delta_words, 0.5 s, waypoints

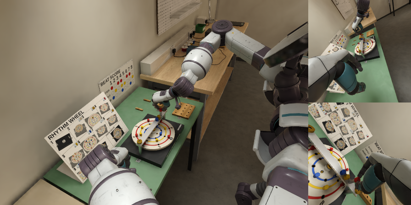R 12 750 956, 1 93 36, -95 -10 29, 5, tips 21 40 153, 24 74 155, 9 56 79. L -152 708 484, -1 100 1, -6 1 -100, 40, tips 22 -28 153, 34 -88 155, 9 -89 154. Base. Camera 923, -2 60 80, 100 4 0

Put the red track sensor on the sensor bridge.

R down 6 close 5t502514496i502487496m500500500 L open 1t500500500i500499500m500500500 B500500500
